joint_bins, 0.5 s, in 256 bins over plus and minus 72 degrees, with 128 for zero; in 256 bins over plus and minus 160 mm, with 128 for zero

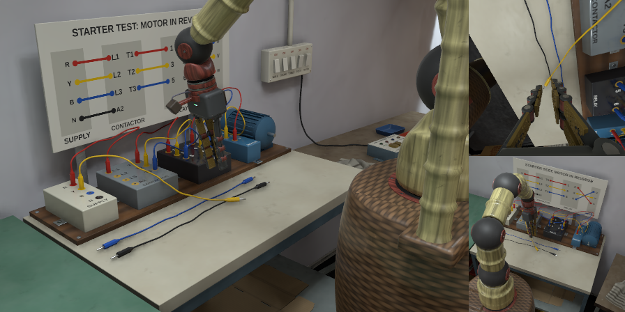R joints -9 -1 67 69 -12 51 118, 547 36 123, -8 -17 -98, 98 -21 -4, 20. Torso joints 303. Base. Camera -239 847 561, 63 -69 -35, -74 -67 -1

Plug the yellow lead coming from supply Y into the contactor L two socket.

139 132 135 129 141 111 150 38 128 128 128 128
